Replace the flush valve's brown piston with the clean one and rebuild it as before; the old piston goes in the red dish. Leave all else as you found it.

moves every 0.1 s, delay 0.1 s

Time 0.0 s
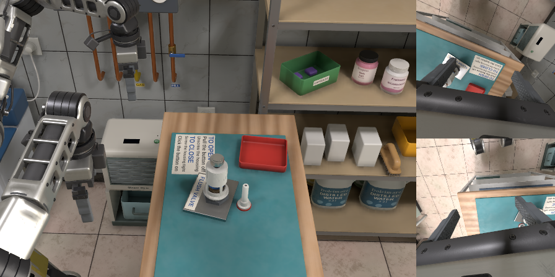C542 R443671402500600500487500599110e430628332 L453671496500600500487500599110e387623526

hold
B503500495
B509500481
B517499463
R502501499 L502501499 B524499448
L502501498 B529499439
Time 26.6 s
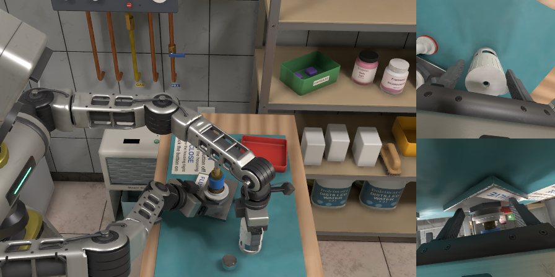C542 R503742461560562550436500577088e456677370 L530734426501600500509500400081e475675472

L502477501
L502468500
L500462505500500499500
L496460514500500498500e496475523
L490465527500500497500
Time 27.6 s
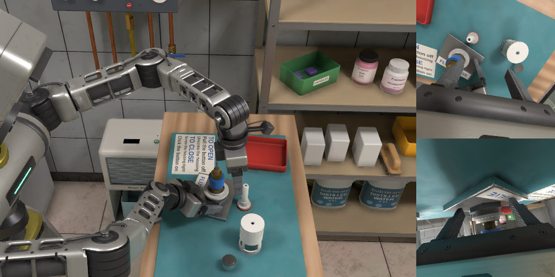C542 R503742461560562550436500577088e456677370 L517705450511599501509500400081e466660505

L481501543500500497500
L486502535500500498500
L492502522500500499500
L498502509
L502503502
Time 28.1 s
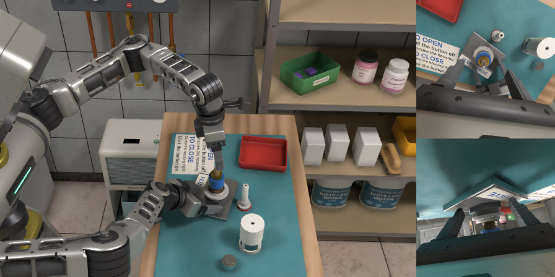C542 R503742461560562550436500577088e456677370 L509705465516599501509499400081e456661520

L503503501
hold
L503507501500500501460
L503515501
L503524501
L503530502
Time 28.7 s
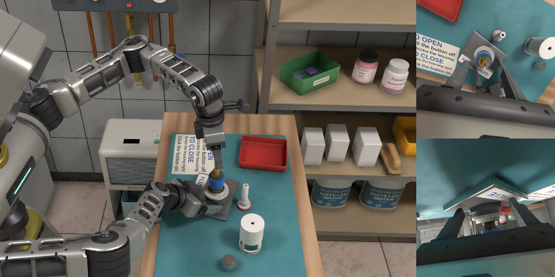C542 R503742461560562550436500577088e456677370 L510708465515599501509500400041e456663520

L503530501
L502524501
L502516501
hold
L503504501
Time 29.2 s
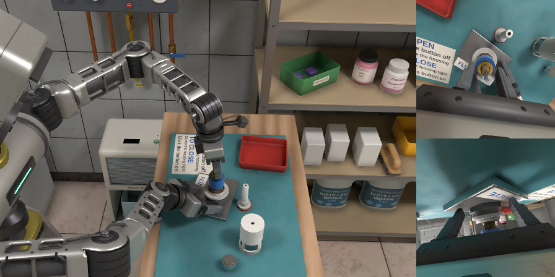C542 R503742461560562550436500577088e456677370 L510720466515599501509500400041e456667520

hold
hold
L502502501500500500460
hold
hold
hold
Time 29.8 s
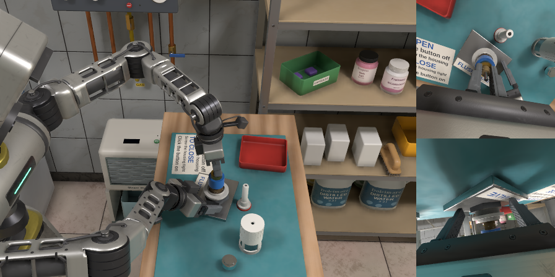C542 R503742461560562550436500577088e456677370 L509720465515599501509500400015e456667521

L503498501
L503490501
L503480501e500490499
L503470501e500485498
L502459501
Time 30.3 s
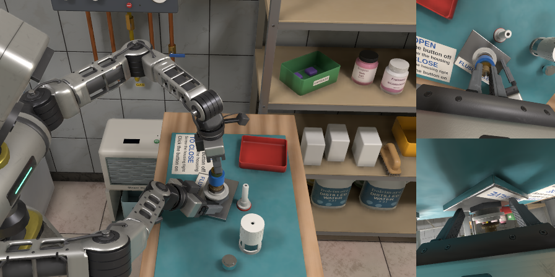C542 R503742461560562550436500577088e456677370 L510714466515599501509500400015e456664520

L502452501
L502451501
L502453501
L502457501
L502465500
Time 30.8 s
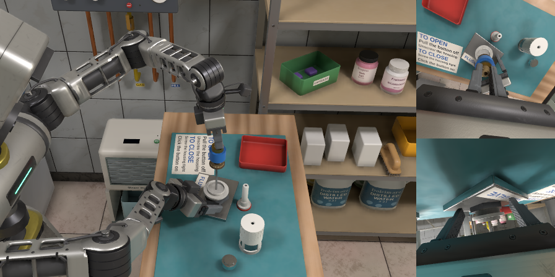C542 R503742461560562550436500577088e456677370 L509689466516599501509499400015e456655518

L502483500
L504502501
hold
hold
hold
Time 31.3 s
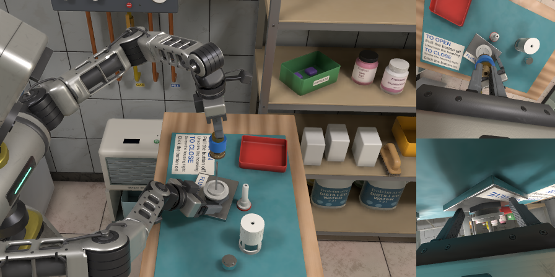C542 R503742461560562550436500577088e456677370 L509685465516599501509500400015e457654516

L512503513
L522503525
L529505535
L534507540
L536510542e502501498
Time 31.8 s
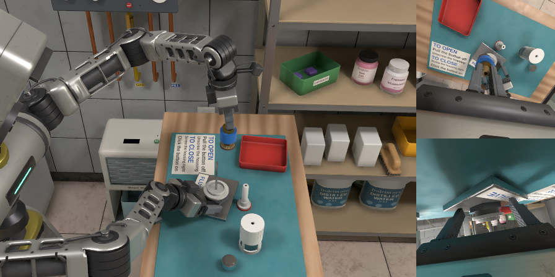C542 R503742461560562550436500577088e456677370 L520686479515599501509500400015e456656517

L536514541
L535519540
L533525538
L530533534
L526540529
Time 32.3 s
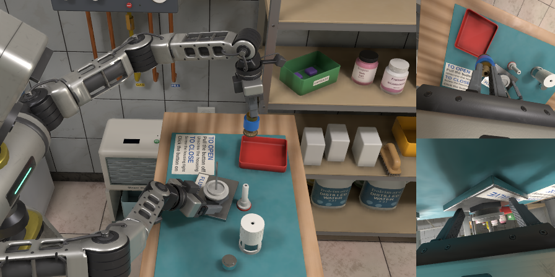C542 R503742461560562550436500577088e456677370 L535695498515599501509500400015e459658514

L521547522
L516552515
L510553508
L505550504
L503538502
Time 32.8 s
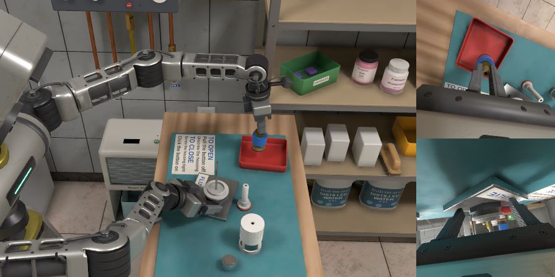C542 R503742461560562550436500577088e456677370 L543723507515599501509500400015e463670511

L503525501
L502513500
L502506500
hold
hold
hold
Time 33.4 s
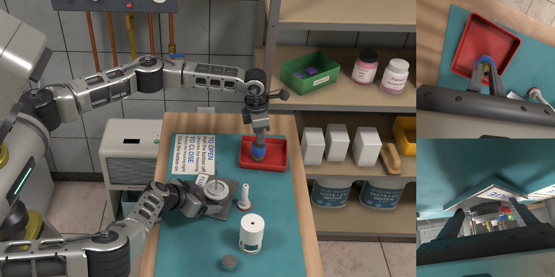C542 R503742461560562550436500577088e456677370 L543729507515599502509500400015e463673511

hold
hold
L502503500
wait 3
L503504501500500501540
L503504501500500501540
L502503501500500500538
